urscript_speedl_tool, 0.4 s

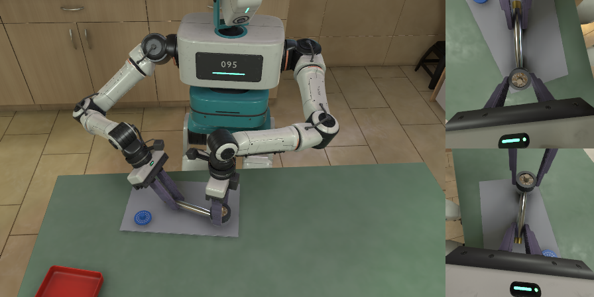R -124 902 723, 53 82 -21, -37 0 -93, 23. L 7 878 671, -1 100 0, 27 0 96, 59. Base. Camera 926, 1 69 73, 100 -1 0

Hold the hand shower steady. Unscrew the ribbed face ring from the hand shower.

speedl(in_tool([0.000, 0.000, 0.000, 0.00, 0.00, 0.00]), a=5) # right
rq_move(255) # right
speedl(in_tool([-0.001, 0.000, -0.001, -0.01, 0.00, -0.54]), a=5) # left
rq_move(118) # left
set_base([0.000, 0.000, 0.000])
